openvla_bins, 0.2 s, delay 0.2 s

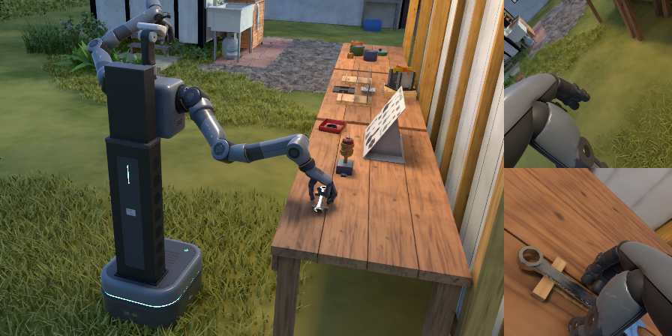R 264 115 1862, -3 92 39, 97 13 -21, 46, tips 17 16 124, 26 78 125, 6 78 125, -13 40 67. L -463 -686 2637, -4 91 40, -31 37 -88, 96, tips 17 13 122, 29 -106 123, 6 -107 125, -18 -107 121. Base. Camera 1719, 4 -91 -41

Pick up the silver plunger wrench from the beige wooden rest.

128 127 128 127 128 128 79 128 129 128 128 126 128 128 126 128 128 128 128 128 128 128 128 128 128 255 128 128 128 128 128 128 128 128 128 128 128 128 128 128 128
